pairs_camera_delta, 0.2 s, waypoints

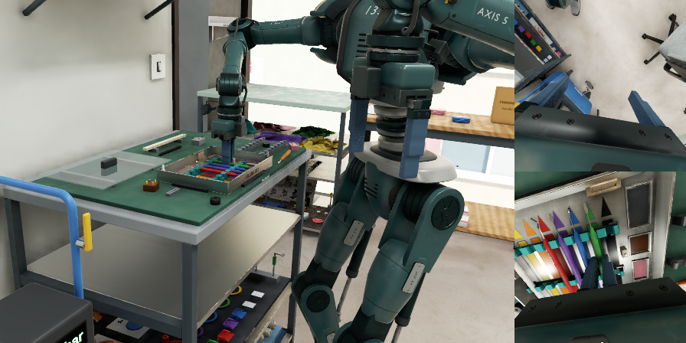R -81 -28 1323, -5 95 30, 40 -26 88, 9. L 162 -22 631, -4 95 30, 34 30 -89, 110. Base. Camera 1251, 4 -95 -30

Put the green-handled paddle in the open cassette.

R: position x=+0 y=+0 z=+0 grip=+10 | L: position x=+0 y=+0 z=+0 | base forward=+0 left=+0 turn_left=+0.0
